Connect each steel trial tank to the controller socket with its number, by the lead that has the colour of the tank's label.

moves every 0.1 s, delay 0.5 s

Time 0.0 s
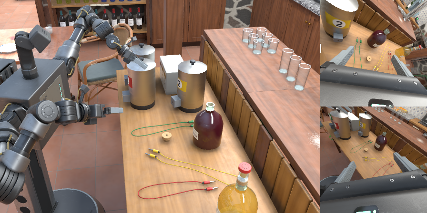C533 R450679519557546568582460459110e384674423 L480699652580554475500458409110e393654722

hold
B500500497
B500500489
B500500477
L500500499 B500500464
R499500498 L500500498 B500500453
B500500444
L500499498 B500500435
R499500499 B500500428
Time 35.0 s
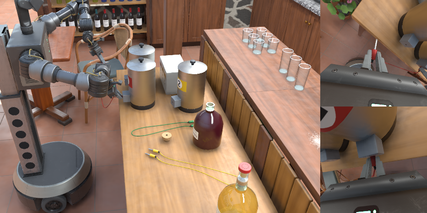C533 R435776699544582537515534407013e421705614 L398758783541591501553478418013e361668836

hold
hold
R496499499500500501521 L508500501500499499500
R495499499 L519500502500498498500
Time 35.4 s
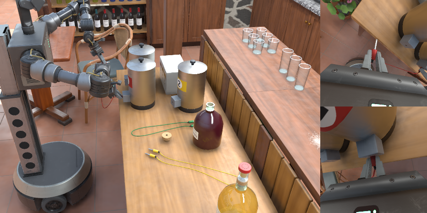C533 R435776699546581537515534407013e421706615 L399758783540592501553478418013e361668836

R492496497 L535501503501497496500
R490491495500499500500 L546503505501495494500
R490486493 L552505507501494492500
R489484492 L551509508500493492500e511515494
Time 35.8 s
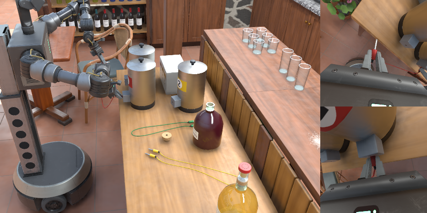C533 R435776699546581537515534407013e421706615 L399758783540592501553478418013e361668836

R489477493502499501500 L535519508498493492500e507519498
R492470493504498503500 L514528506496494493500e500527506
R493458491506497504500e493469472 L484529502494496496500e488529517
R492447490506497504500 L464524500494499499500e482522520
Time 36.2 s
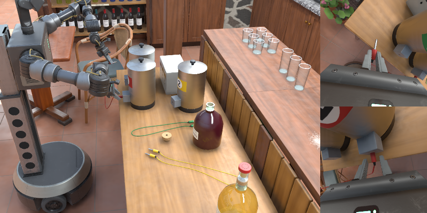C533 R432774698546581537515534407034e421704615 L413759785545589504556476421013e364670834

R491442489506497504500 L459517498495501501500
R493441490506497504500 L467511498497501501500
R496441489505498503500 L482506498
R498442489504499502500 L494502498499500501500
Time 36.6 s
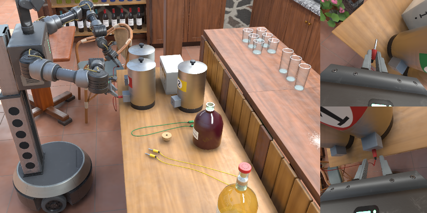C533 R429766695544581540515537408034e421697612 L425766787552585506559469426013e367678834

R498442487504500501500 L500500499
R498442486504500501500e476468474
R497442484504500500500
R498444483503500499500
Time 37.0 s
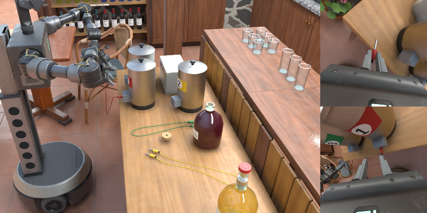C533 R426741691537579549517546413034e416682599 L411774787552585500560464429013e360685840

R499454483502500499500
R500465487502500499500 L500500500
R500481493
hold
